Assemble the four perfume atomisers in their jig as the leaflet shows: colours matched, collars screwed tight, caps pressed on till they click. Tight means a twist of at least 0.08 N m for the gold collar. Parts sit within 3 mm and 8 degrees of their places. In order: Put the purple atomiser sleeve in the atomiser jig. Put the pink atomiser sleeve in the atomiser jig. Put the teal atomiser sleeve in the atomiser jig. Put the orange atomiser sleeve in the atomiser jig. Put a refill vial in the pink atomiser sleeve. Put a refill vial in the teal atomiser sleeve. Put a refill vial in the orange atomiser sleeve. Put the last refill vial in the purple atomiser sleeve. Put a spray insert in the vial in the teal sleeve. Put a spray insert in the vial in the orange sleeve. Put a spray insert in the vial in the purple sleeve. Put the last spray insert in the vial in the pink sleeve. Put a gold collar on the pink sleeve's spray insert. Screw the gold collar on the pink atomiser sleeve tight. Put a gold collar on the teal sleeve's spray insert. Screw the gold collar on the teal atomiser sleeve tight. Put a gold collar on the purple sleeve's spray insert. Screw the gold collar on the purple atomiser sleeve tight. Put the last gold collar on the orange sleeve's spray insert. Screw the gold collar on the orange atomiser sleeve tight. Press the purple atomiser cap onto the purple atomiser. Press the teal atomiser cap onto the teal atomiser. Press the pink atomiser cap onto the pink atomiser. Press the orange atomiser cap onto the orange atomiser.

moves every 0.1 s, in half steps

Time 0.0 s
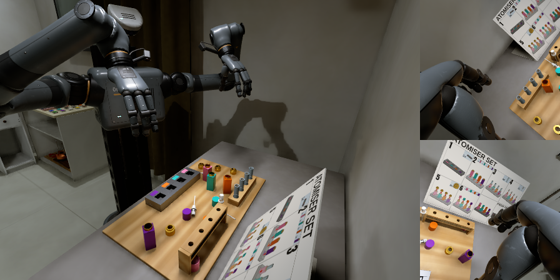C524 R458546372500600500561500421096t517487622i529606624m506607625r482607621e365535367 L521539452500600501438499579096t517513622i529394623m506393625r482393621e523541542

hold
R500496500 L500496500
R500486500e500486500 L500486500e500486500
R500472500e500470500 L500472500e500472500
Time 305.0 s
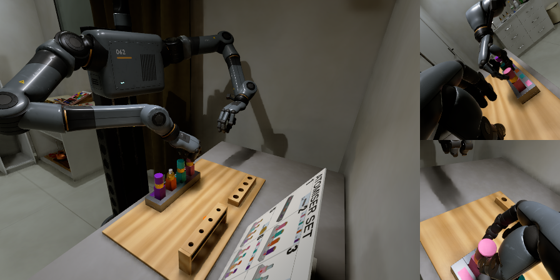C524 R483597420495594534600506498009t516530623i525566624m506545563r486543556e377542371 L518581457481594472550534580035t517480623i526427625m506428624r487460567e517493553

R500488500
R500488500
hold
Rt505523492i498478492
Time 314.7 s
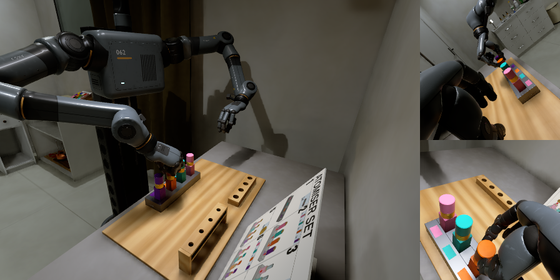C524 R469597396492594534600509498010t516528623i525564624m506545564r486543557e362527368 L518581456481594472550534580035t517480623i526427625m506428624r487460567e517493553

R500490500
hold
hold
R500500500
hold
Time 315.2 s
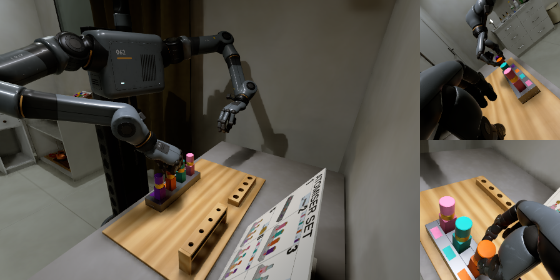C524 R469596396492594534600509498010t516528623i525564624m506545564r486543557e362527368 L518581456481594472550534580035t517480623i526427625m506428624r487460567e517493553

R500506500t508528490
R498510501t506521493i499481493
Rt502507498i500493498
Rt499500500i500501500
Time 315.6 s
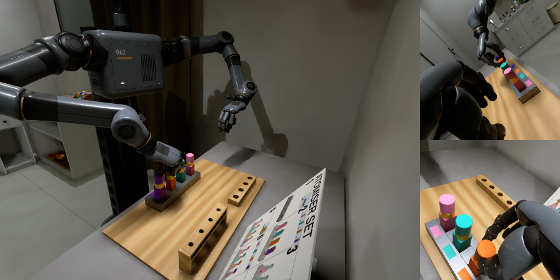C524 R469597396492594534600509498011t517527623i525565624m506545564r486543557e362528368 L518581456481594472550534580035t517480623i526427625m506428624r487460567e517493553

R500500500t499499500i500501500
Rt500498500i500501500
Rt500498500i500502500
Rt501494500i501505500m500500502r500499501
Rt501495500i501506500m500499505r500499505
Ri501503500m500498507
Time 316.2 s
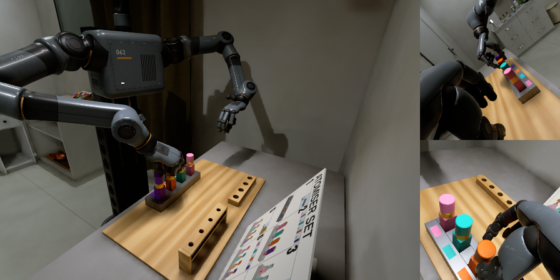C524 R469597396492594534600509498020t516522623i526570624m506545566r487542558e362528368 L518581456481594472550534580035t517480623i526427625m506428624r487460567e517493553

Rm500499507r500499505
Ri500500501m500500506r500499505
Rr500499504
R500498500r500499503
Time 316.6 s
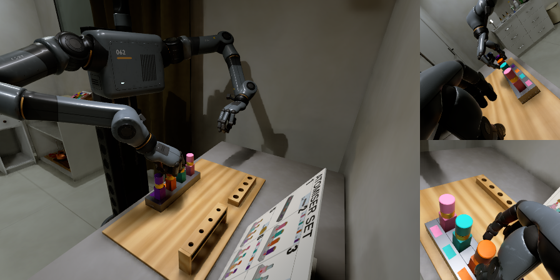C524 R469597396492594534600509498021t517520623i526572625m506544574r487541565e362528368 L518581456481594472550534580035t517480623i526427625m506428624r487460567e517493553

R500480500t500500501m500500501
R498462496499498498500
R485464481499492494500
R469476460498482488500t500498500i500502500
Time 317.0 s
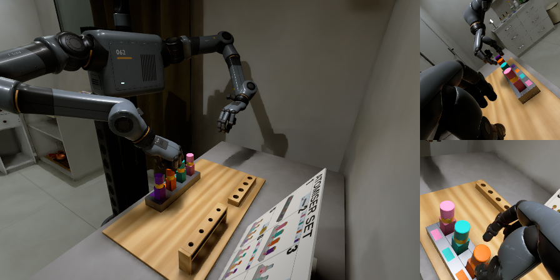C524 R468591395493594533600507501021t517520624i526572625m506544575r487540566e360523367 L518581457481594472550534580035t517480623i526427625m506428624r487460567e517493553

R454482436495472482500t500493500i501508500
R442482418494464476500t500489500i501512500
R436482407492460473500e457474517
R432480405493458470500
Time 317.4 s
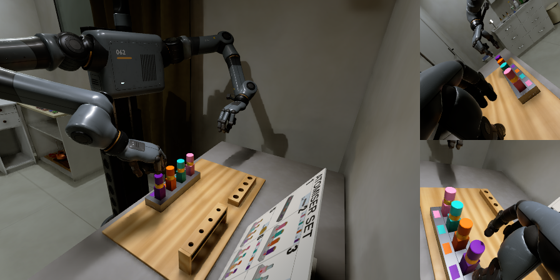C524 R456588378502596527596491526036t517511624i527582625m506544575r487540566e350513370 L518581456481594472550534580035t517480623i526427625m506428624r487460567e517493553

R431480406494456472500
R431480403493454470500t500499500
R435484406494456472500
R439488413495460473500e511524496
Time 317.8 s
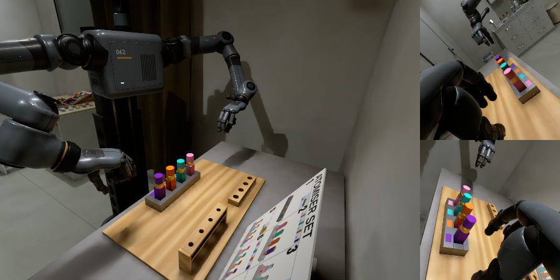C524 R442583358515596525578473556038t516509624i527584625m506544575r487540566e346516372 L518581456481594472550534580035t517480623i526427625m506428624r487460567e517493553

R449490432496468480500e517520493
R465494453498478488500
R482498476497488495500
hold
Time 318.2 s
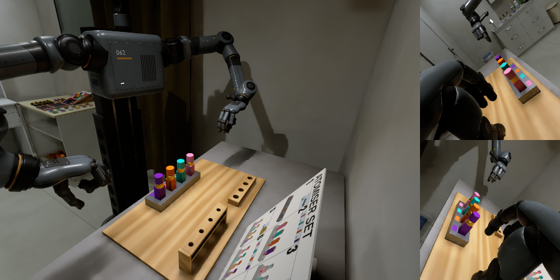C524 R434582347522594526564466569039t516509624i527584625m506544575r487540566e349519371 L518581456481594472550534580035t517480623i526427625m506428624r487460567e517493553

hold
hold
hold
hold
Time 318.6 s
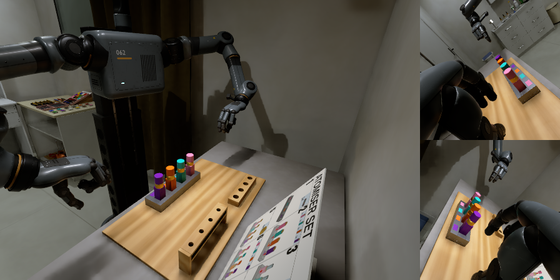C524 R434582347522594525564467570039t516509624i527584625m506544575r487540566e349519371 L518581456481594472550534580035t517480623i526427625m506428624r487460567e517493553

hold
R500500500
hold
hold
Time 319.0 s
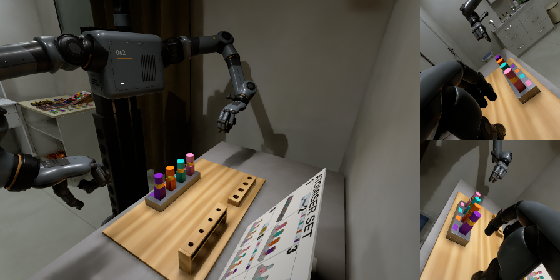C524 R434582347522594525564467570039t516509624i527584625m506544575r487540566e349519371 L518581456481594472550534580035t517480623i526427625m506428624r487460567e517493553

hold
hold
hold
hold
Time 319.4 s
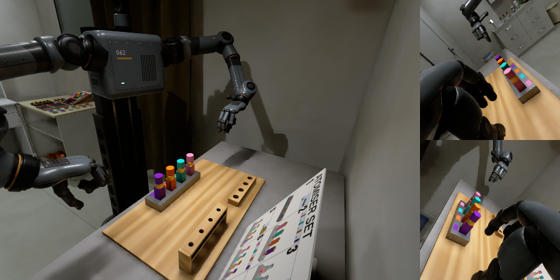C524 R434582347522594525564467570039t516509624i527584625m506544575r487540566e349519371 L518581456481594472550534580035t517480623i526427625m506428624r487460567e517493553

done
